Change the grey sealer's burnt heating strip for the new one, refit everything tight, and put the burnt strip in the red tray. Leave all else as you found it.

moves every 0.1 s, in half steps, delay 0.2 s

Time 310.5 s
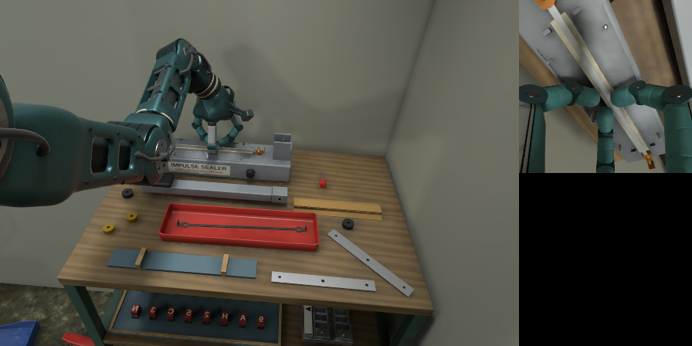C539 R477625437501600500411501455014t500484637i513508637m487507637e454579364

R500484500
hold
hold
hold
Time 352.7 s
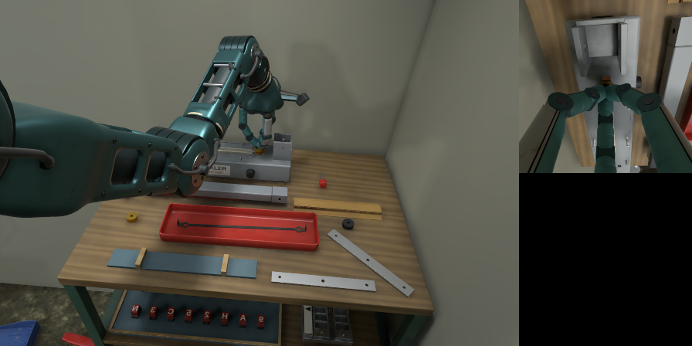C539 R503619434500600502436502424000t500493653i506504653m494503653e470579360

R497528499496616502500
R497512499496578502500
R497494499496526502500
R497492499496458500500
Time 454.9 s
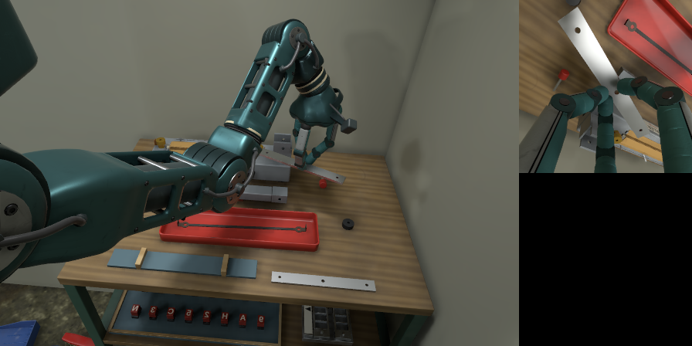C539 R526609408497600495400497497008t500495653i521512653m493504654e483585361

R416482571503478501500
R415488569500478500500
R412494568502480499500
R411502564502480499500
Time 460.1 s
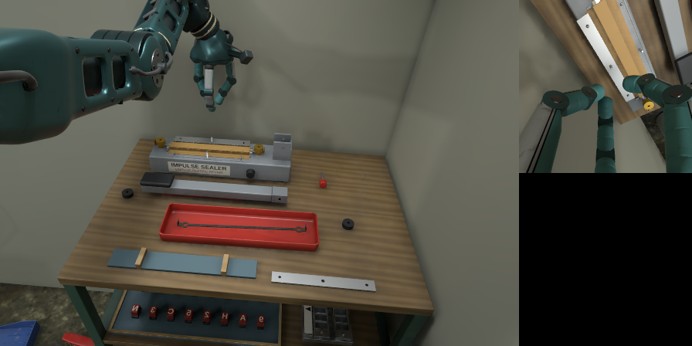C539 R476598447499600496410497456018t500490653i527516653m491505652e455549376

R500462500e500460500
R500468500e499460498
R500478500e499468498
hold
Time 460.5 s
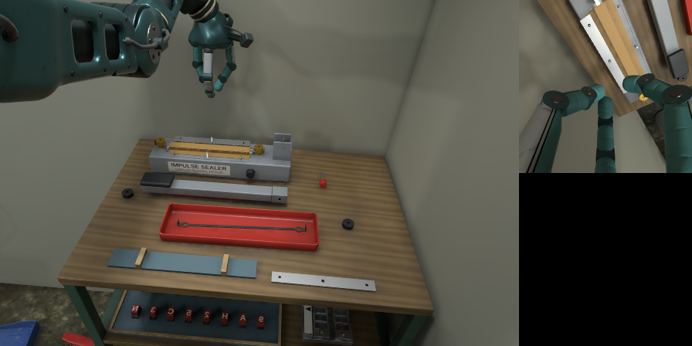C539 R476590447499600496410497456018t500490653i527516653m491505652e455541377

hold
R500500500
hold
hold
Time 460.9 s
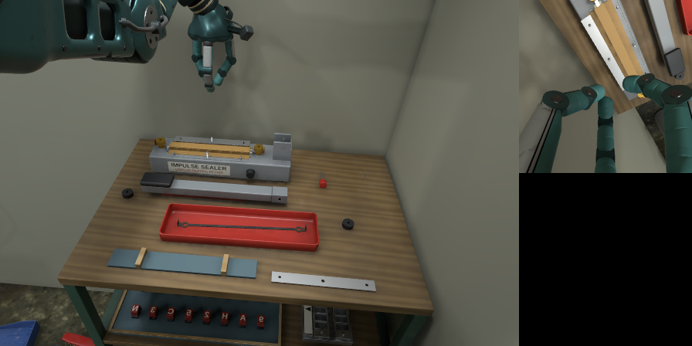C539 R476587447499600496410497456018t500490653i527516653m491505652e455537376

R518504481500506500500t500491500i490494500m492505500
R536510462502514499500t500485500i494497500m487507500
R555516442502520499500t500484500i499499500m486508500
R567518430502524499500
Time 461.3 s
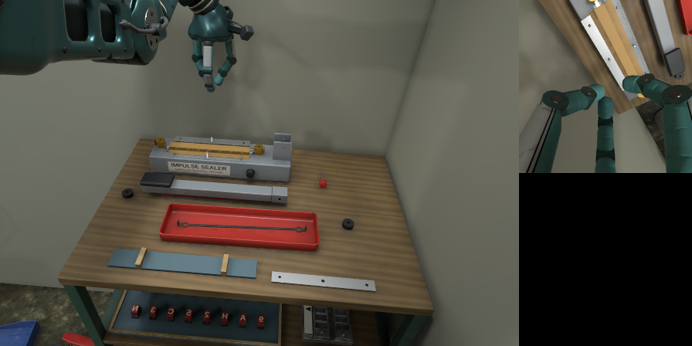C539 R477587446499600496410498457019t500488653i525515653m490506652e455538376

R570522422502526499500
R569524419502526499500
R566526418501526502500
R564526418501526502500
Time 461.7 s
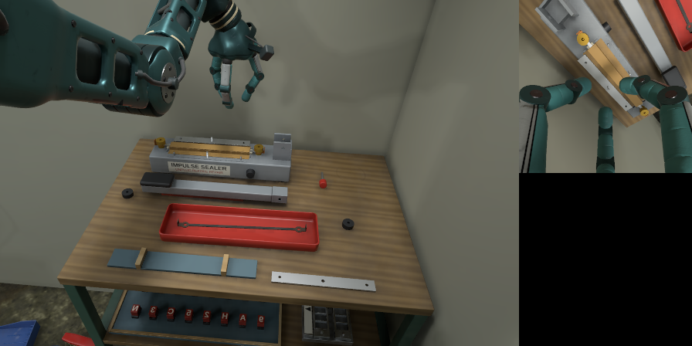C539 R490591432499600498404499473038t500472653i524514653m477513652e461553367

R562528417502526499500
R559530416502526499500
R557532413502526499500
R555534412502528499500
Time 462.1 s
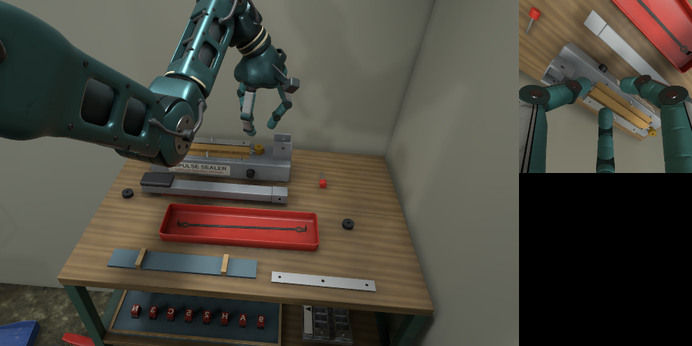C539 R503597415499600500400499491039t500472653i524514653m476514652e467564355

R553536413500528500500
R551536413500526500500
R548536412502526499500
R546538411502526499500
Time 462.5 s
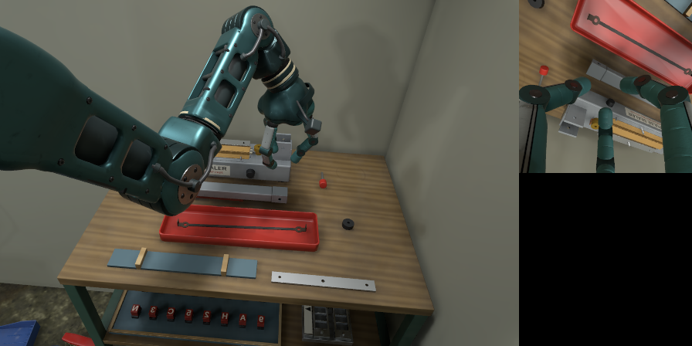C539 R514604396499600502401499511039t500472653i524514653m476514652e471573343

R543540410502528499500
R540542409502528499500
R539544410502526499500
R537546411502526499500
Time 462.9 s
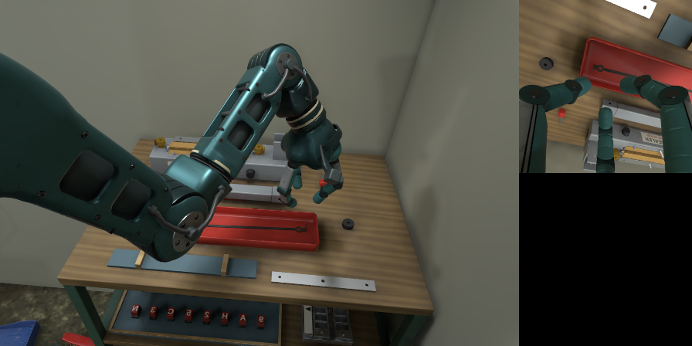C539 R524612377499600504405498530039t500472653i524514653m476514652e472579331

R534546415503526501500
R530542421502524499500
R520532438502518499500
R512522459500514500500
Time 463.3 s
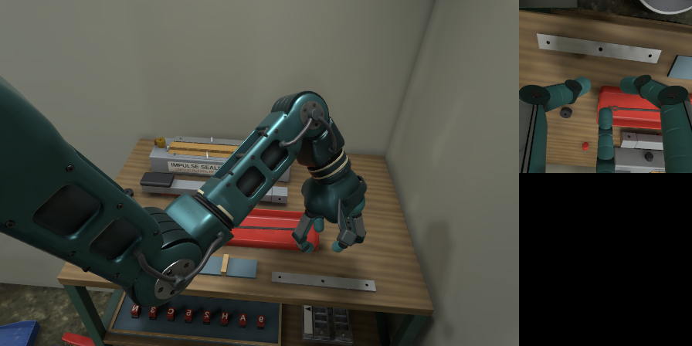C539 R532621359500600506412497548039t500472653i524514653m476514652e471584320

R506512480
hold
hold
hold
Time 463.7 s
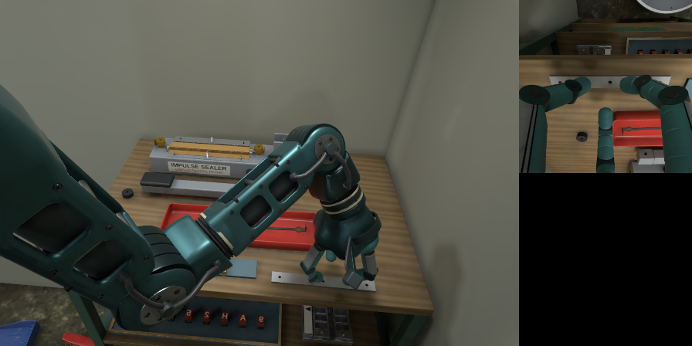C539 R535627349501600507418496557039t500472653i524514653m476514652e470585315

Rt500505502i496497501m499501500
hold
Rt500505502
Rt500508500i496497501
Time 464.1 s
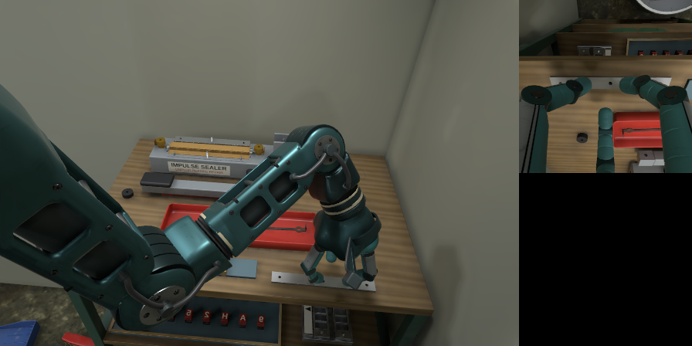C539 R535627349501600507418497557037t500474654i523513653m476514652e470585315

Rt500509499i496497501
Rt500511497i495497500
Ri494496499
Rt500504499i493496498
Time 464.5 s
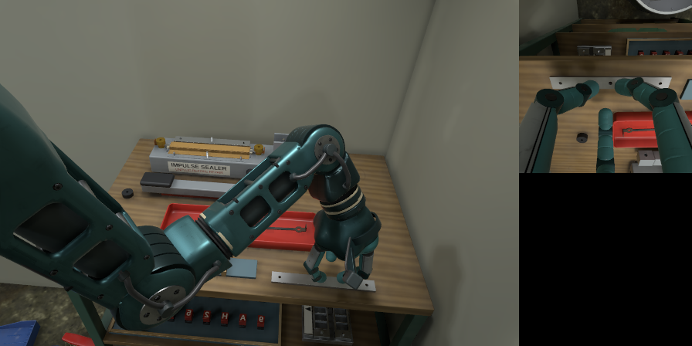C539 R535627349501600507418497557027t500484654i518510655m475514652e470585315

Ri494496498
hold
hold
R502516499
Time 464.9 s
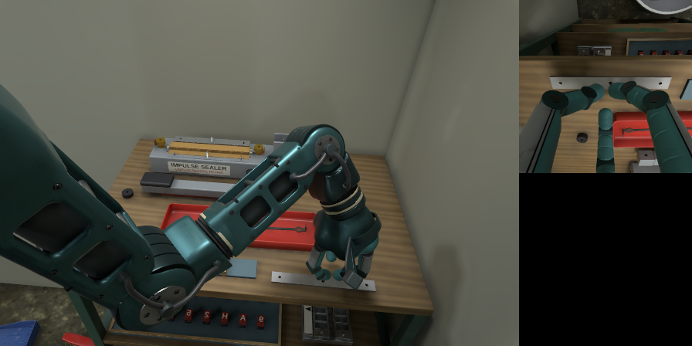C539 R535627349501600507418497557018t500489653i511506653m475514652e470585315

R502532499
R500542500
R501542502
R501536502
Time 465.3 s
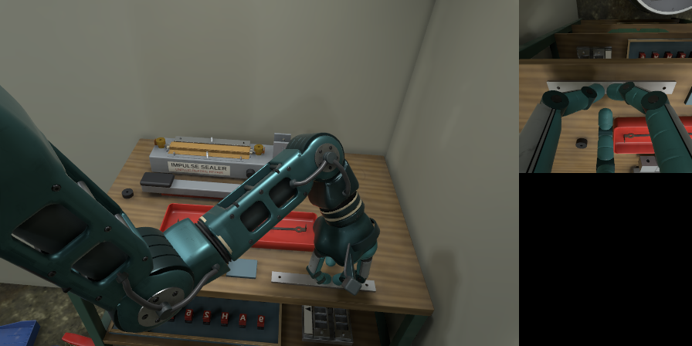C539 R535631349501600507418497557017t500489653i509505652m475514652e470585315

R500524500
R498512501
hold
R500500500
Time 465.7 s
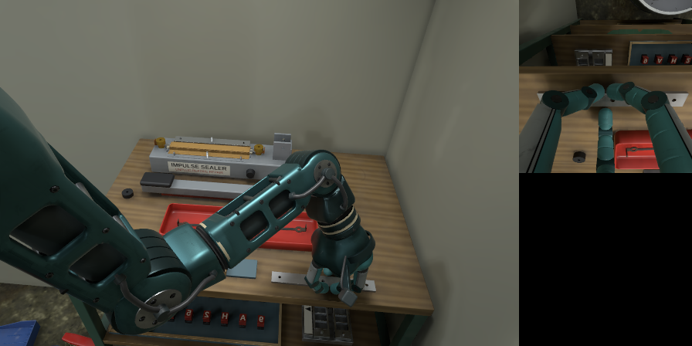C539 R535638349501600507418497557017t500489653i509505652m475514652e469586314

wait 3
Rt500505500i496498500m504498500
hold
Rt500505500i496497500m504498500
Ri496498499m504498500
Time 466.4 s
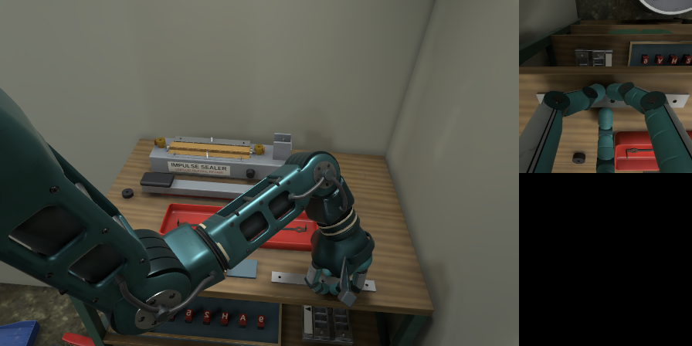C539 R535638349501600507418497557013t500492653i508505653m477514652e469586314

Ri496498499m504498500
Rt500505498i494497497m504498499
Rt500510494i488493492m510494495
Rt500515491i482489487m516491491
Rt500516490i479488485m519489489
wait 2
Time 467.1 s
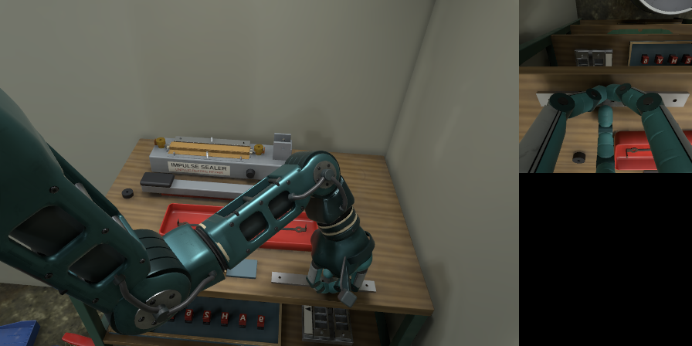C539 R535638349501600507418497557008t500495652i507504653m479512653e469586314

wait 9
R500484500
R498466505
R496458520
R489460538
R480468564t500516490i478487484m521488488
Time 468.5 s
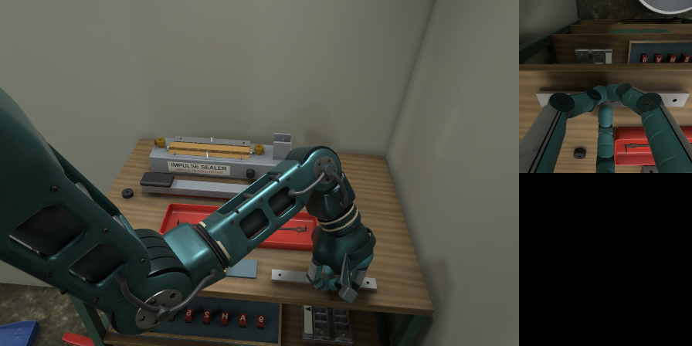C539 R535634350501600507418497557008t500495652i507504653m479512653e469586315

R472476583
R465480593
R458482596
R452482594
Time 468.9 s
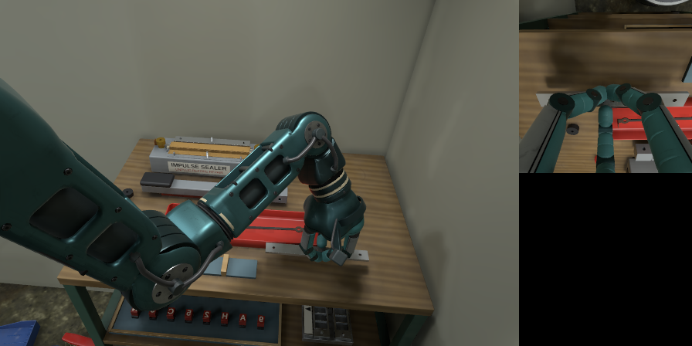C539 R531628361501600507418497557008t500495652i507504653m479512653e471583321

R450482588
R445482586
R441484584
R436484582502498499500
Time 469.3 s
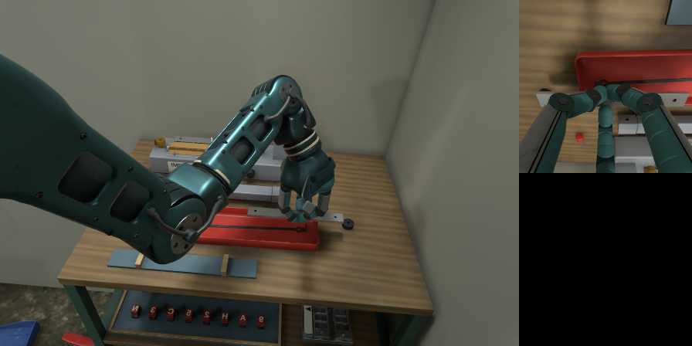C539 R522624381501600506418497557008t500495652i507504653m479512653e471578333

R432484579
R428482574
R426482570
R421484568
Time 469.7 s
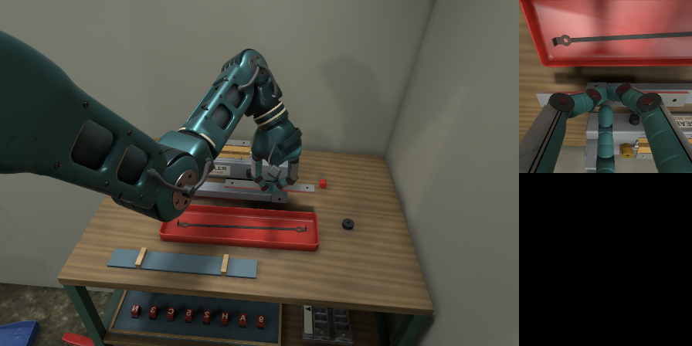C539 R509621399502600507417498556008t500495652i507504653m479512653e468573345

R420484565
R418484561
R416486557
R425490547
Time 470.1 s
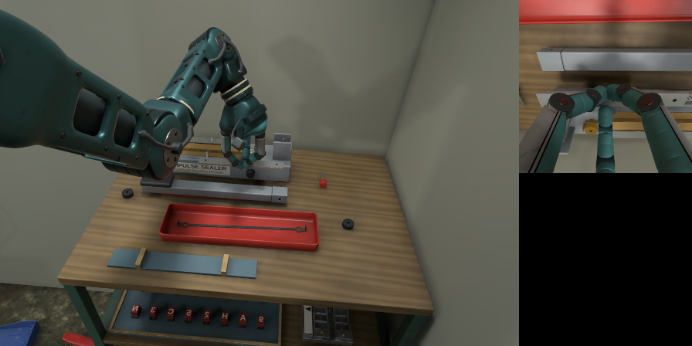C539 R493617413502600507417498556008t500495652i507504653m479512653e462566355

R439494534
R462506522
R481518511
R494514505
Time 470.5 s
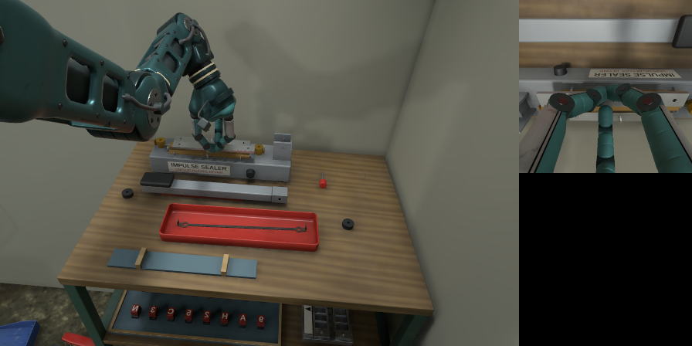C539 R477615424502600507417498556008t500495652i507504653m479512653e455558364

R498506501
hold
hold
R501508497499498503500
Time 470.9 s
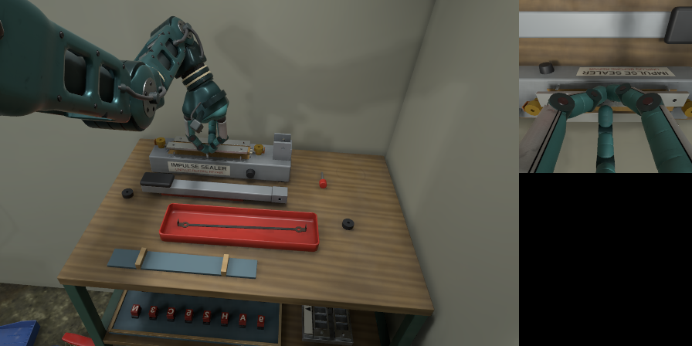C539 R475618425502600507417497556008t500495652i507504653m479512653e453556365

R501518497500498504500
R501522497
R501518497
R500516500
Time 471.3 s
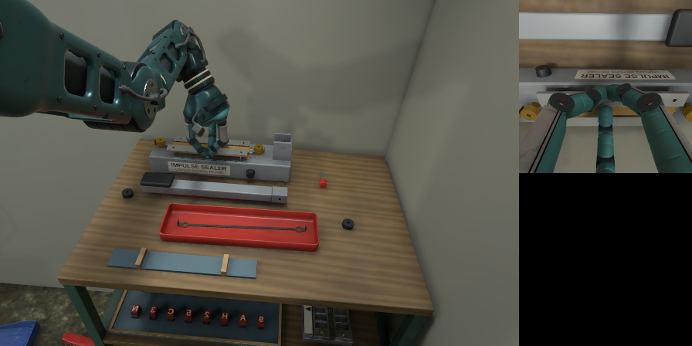C539 R475620425500600507417496555008t500495652i507504653m479512653e454556365

R500514500
R500510500
hold
hold
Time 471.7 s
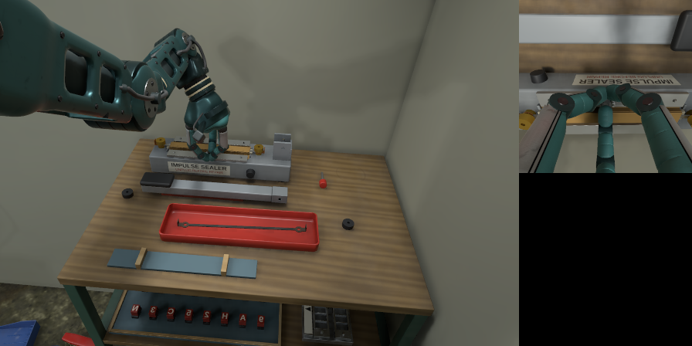C539 R475623425500600507417496556008t500495652i506504653m479512653e454556365

Rt500499499i497498497m500500499
Rt500495501i502501500m495503500
Rt500495500m495503499
Ri502501500m494504500
Rt500499500m496502501
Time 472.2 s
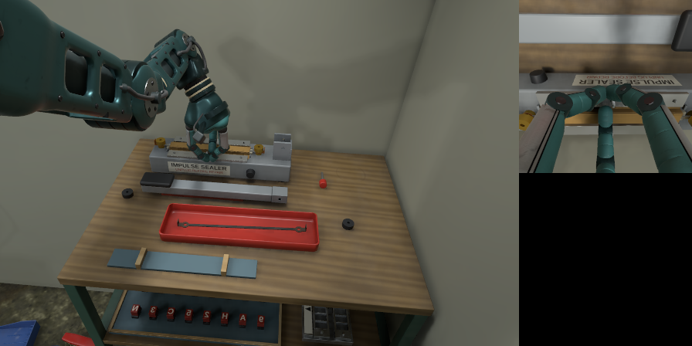C539 R475624425500600507417496555011t500492652i507504653m478512652e454556365

R500500500m497502502
Rm499501502
Rm500500502
hold
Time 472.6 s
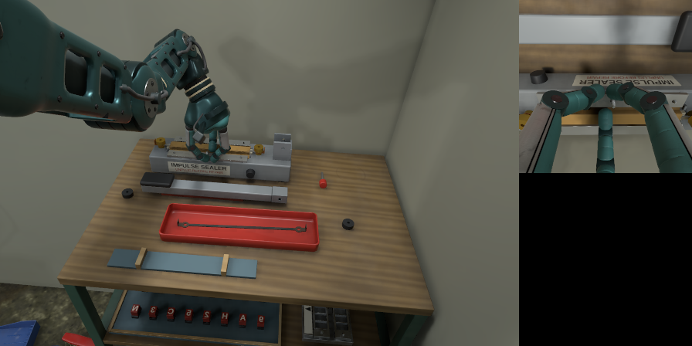C539 R475623425500600507417496555016t500490653i509505653m475514653e454556365

Rm500500501
hold
Rm498501500
R500498500t500494500i505503500m510494499
R500478500t500488500i510506500m507496499
R497456499498496501500t500484500i514508500m500500499
R488452497498486501500t500488500m495503499
R477460493499474498500i507504500
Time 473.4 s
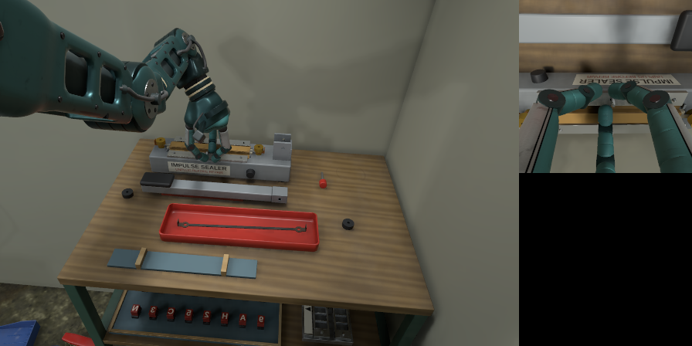C539 R475622425500600507417496555018t500484653i513507653m481511653e454556365

R469472490499468498500m496502500
R466480489499464498500
R465486490499462498500
R465488490499462498500
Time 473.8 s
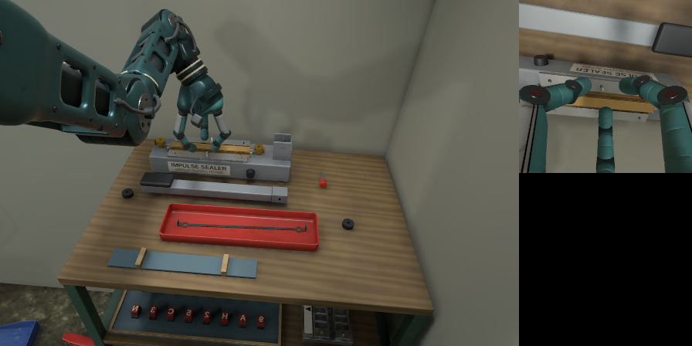C539 R471613424499600506409496542038t500472653i524514653m477513652e451561362

R465488490499462498500
R466490489497462499500
R466490489498462501500
R466490489500462500500
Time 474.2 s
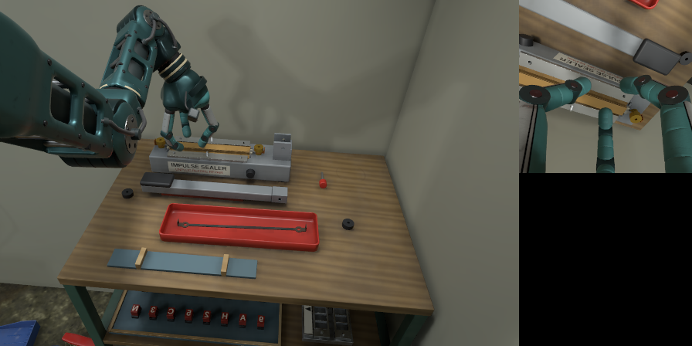C539 R463610421499600505401498515039t500472653i524514653m476514652e447566356

R466492487499462498500
R466492489499462498500
R466494487500462500500
R468494488500462500500
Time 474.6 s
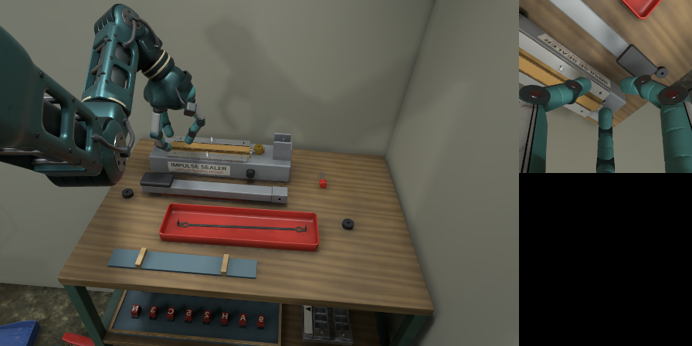C539 R456608419498600504401499487039t500472653i524514653m476514652e444570352

R467496486499462498500
R468494488499462498500
R467496486499462498500
R467496486500462500500
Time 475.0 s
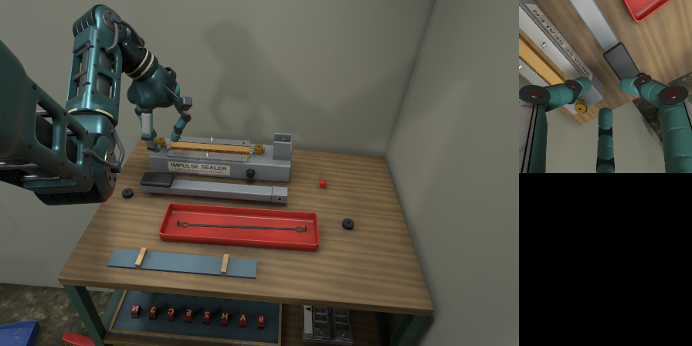C539 R449607416498600503408500461039t500472653i524514653m476514652e441574347

R467498486498464501500
R467498486497464499500
R467500486499462498500
R467500486500462500500
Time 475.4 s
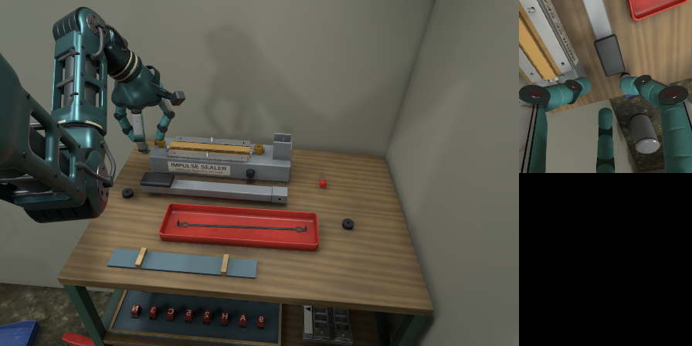C539 R442606414498600502422500437039t500472653i524514653m476514652e440577343

R469500485500462500500
R469500485499462498500
R469500485499464498500
R472500486498468501500
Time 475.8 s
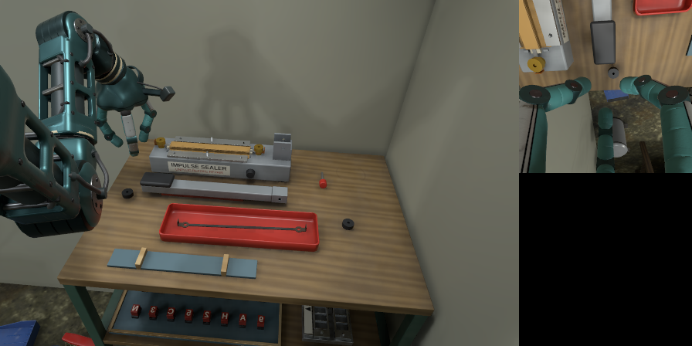C539 R436606411499600501442500418039t500472653i524514653m476514652e438579339

R480500489498474501500
R486502493500482500500
R492500497500490500500
R497500499
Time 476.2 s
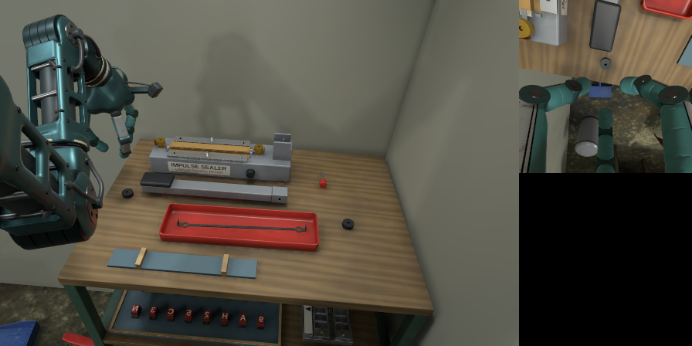C539 R430606408500600500463500407039t500472653i524514653m476514652e438580336

hold
hold
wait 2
R500510500e500510500
R500524500e500526500
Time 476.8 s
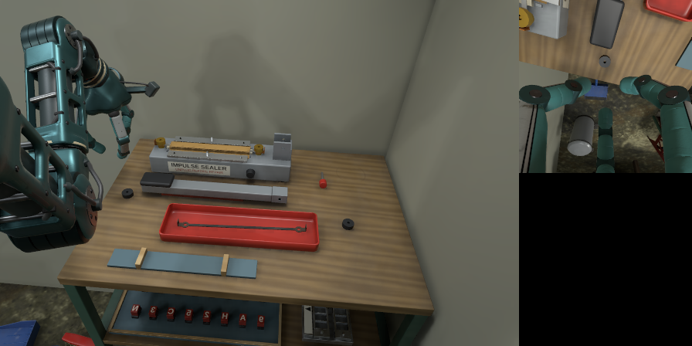C539 R429606408500600500467500405039t500472653i524514653m476514652e438581335

R500540500e499540498
R500552500e500546496
R500554500e500546496
R500548500e501544497
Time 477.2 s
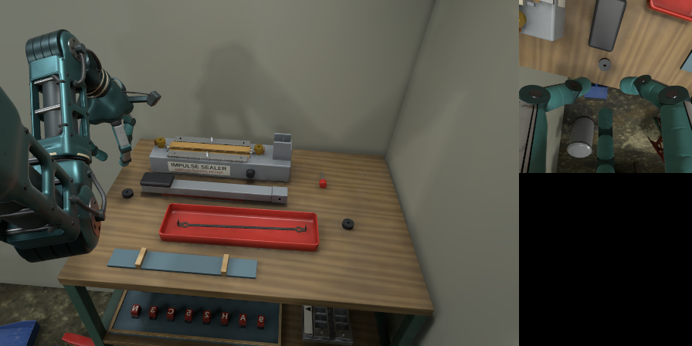C539 R429613408500600500467500405039t500472653i524514653m476514652e438585335

R500542500e500542500
R500540500e500542500
R500536500e499542503
R500524500e498536505
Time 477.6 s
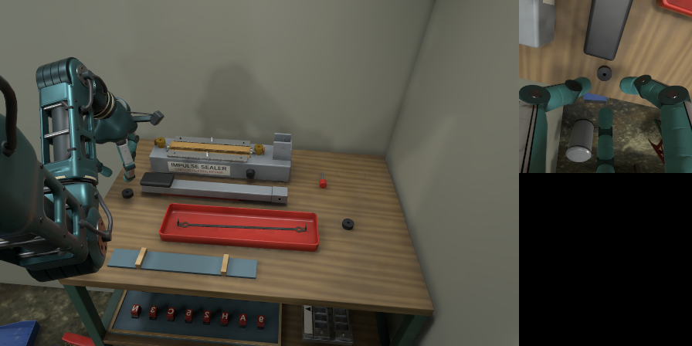C539 R429623407500600500467500405039t500472653i524514653m476514652e438595334

hold
hold
R500500500
hold
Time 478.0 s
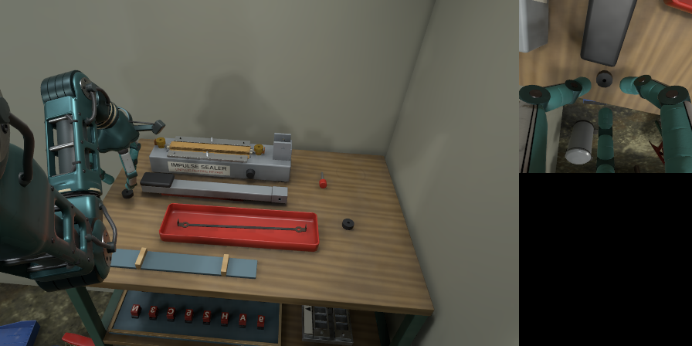C539 R429627408500600500467500405039t500472653i524514653m476514652e438602335

hold
R500518500t500504500i496498500m503498500
R499536503t500506500i495497500m504498500
R499542503500502500500m504498500
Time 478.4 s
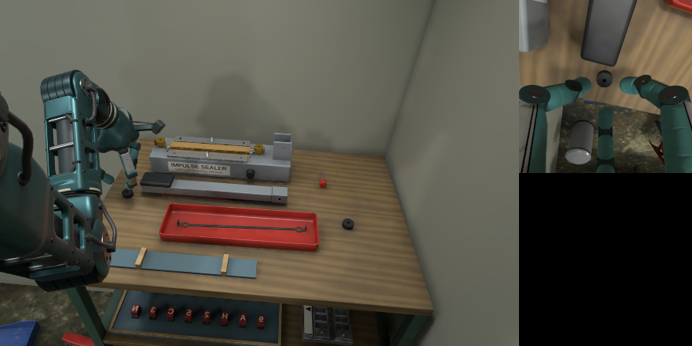C539 R429627408500600500467500405039t500472653i524514653m476514652e438601335

R500538500502502499500t500502499i497498499m503498499
R500532500t500506498i493496497m507496497
R500528500t500501500i499500500m501499500
R500514500t500499501
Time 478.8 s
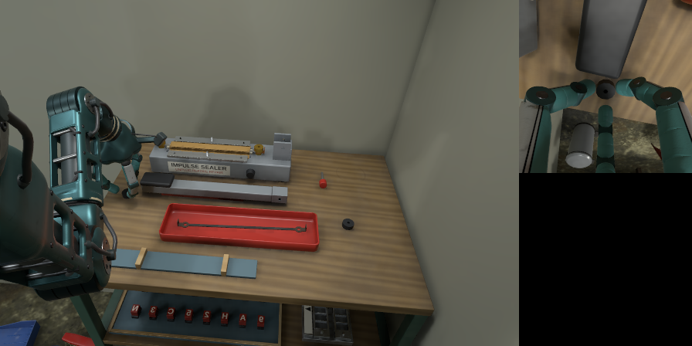C539 R429636408500600500466500406028t500478652i519511652m480511652e438603333

Ri503502502
R500500500i502501501
hold
Rt500503500i498499500m502499500
Rt500505500i496498500m504498500
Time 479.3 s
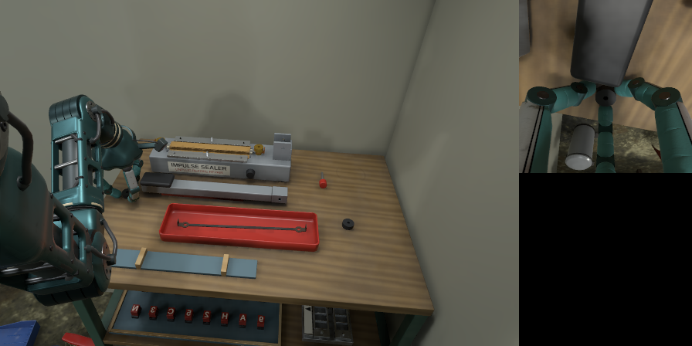C539 R429638408500600500466500406026t500478653i518511652m481511652e439603331

Rt500505500
Rt500505500i495497500m504498500
Rt500503498i496498498m503498498
Rt500506497i492496496m507496496
hold
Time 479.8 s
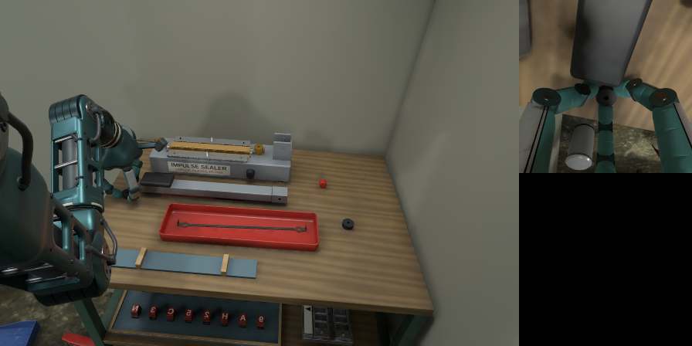C539 R429638408500600500466500406021t500482653i516509653m483510653e439603331

hold
hold
hold
R500486500
R500470500
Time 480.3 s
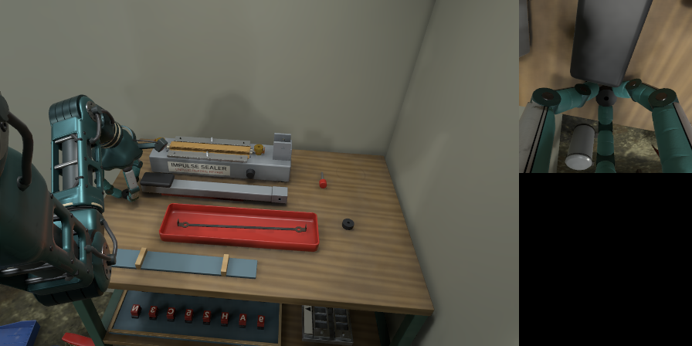C539 R429638408500600500466500406020t500482653i516509652m484509652e439603331

R499460503
R501460502
R501458502
R506454504
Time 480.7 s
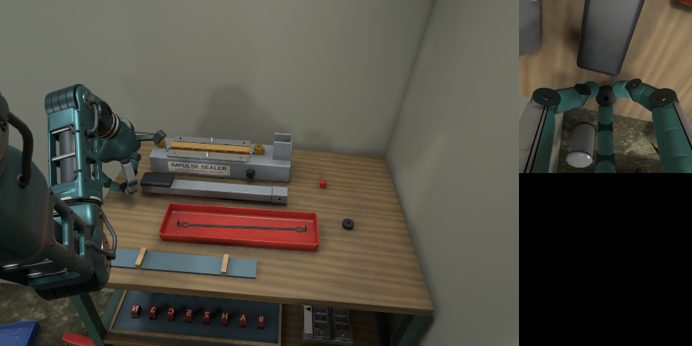C539 R429632408500600501466501406020t500482653i516509652m484509652e438603333

R516450517
R531450530498502501500
R550458548497504499500
R565468561500504500500
